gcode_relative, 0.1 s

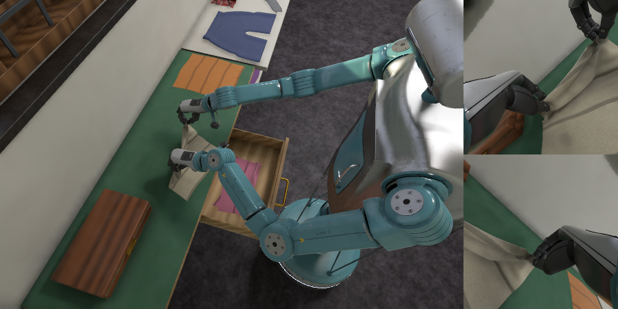R 702 -72 864, 25 0 -97, 97 0 25, 0, tips 15 41 123, 22 55 125, 5 57 125. L 661 116 850, 31 1 -95, -95 -1 -31, 0, tips 17 -41 125, 24 -52 126, 3 -46 125. Base. Camera 377 526 1696, 12 -52 -85, -96 -29 4

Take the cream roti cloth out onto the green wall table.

T1 G91 G1 X-0.8 Y0.8 Z-4.0
T2 G91 G1 X-5.6 Y-0.1 Z-5.2
